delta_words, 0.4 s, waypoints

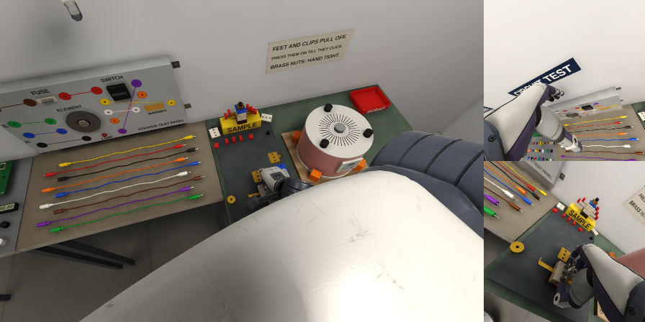R 79 701 290, -4 100 -2, -27 1 96, 23, tips 16 21 107, 17 73 108, 6 45 63, -10 43 56, -22 42 51. L -292 200 429, 0 100 0, 56 0 -83, 96, tips 15 12 123, 21 -106 124, 4 -106 125, -13 -107 122, -28 -104 102. Base. Head -34 60. Camera 1522, 0 87 50, 100 0 0

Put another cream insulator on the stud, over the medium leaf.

R down 1 tipaway 0 open 4t500497500i500502500m500500500r500499500l501500500 L right 0 B500500500 E499499
